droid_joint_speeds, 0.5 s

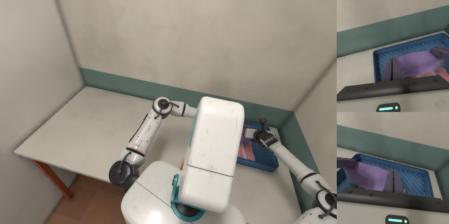R joints 104 30 -111 79 -108 28 40, 733 -85 146, 74 38 -56, 46 -89 0, 2. L joints 109 12 -111 80 -116 69 87, 681 69 147, 72 13 -69, 19 -98 0, 2. Torso joints 241. Base. Camera -123 -17 887, 63 36 -69, 55 -83 7

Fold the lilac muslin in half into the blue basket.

[0.00, 0.01, 0.00, 0.01, 0.02, 0.00, -0.01, 0.98, -0.01, -0.01, 0.00, -0.01, 0.01, 0.01, -0.01, 1.00, 0.000, 0.000, 0.000, 0.000]
